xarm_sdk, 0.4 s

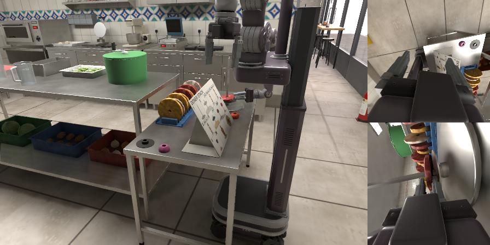R 197 -368 772, 93 35 -7, -7 -2 -100, 20. L 126 477 1169, 2 10 -99, 93 -36 -1, 94. Base. Camera -49 1300 1328, 33 -85 -41, -94 -35 -3
right.set_servo_cartesian([197.2, -367.7, 772.1, -94.0, 0.3, -69.2])
right.set_gripper_position(183)
left.set_servo_cartesian([125.5, 476.6, 1169.0, -179.2, -5.9, 68.5])
left.set_gripper_position(850)
base.move(0.0, 0.0, 0.0)

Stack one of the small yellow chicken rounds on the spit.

right.set_servo_cartesian([223.8, -414.7, 812.0, -103.2, -12.6, -61.3])
left.set_servo_cartesian([123.8, 476.4, 1169.3, -179.2, -5.8, 68.5])
base.move(0.2, 0.0, 0.0)
